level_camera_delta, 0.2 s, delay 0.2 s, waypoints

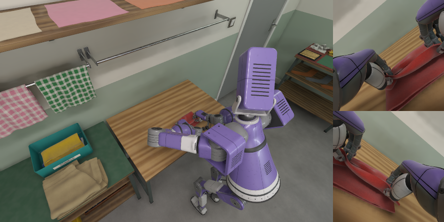R 248 1003 790, -21 94 27, -59 -34 73, 2, tips 17 42 123, 22 60 126, 4 58 125, -13 56 122. L 129 1002 713, -19 94 29, 51 34 -79, 1, tips 15 -43 122, 22 -59 125, 4 -58 126, -13 -57 121. Base. Camera 1052, 2 75 66, 100 -2 0

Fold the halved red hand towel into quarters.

R504498496493500495518t498489502i499504499m500505500r500507500 L502498496494501495521t500514502i499495500m500495500r500493500 B500500500
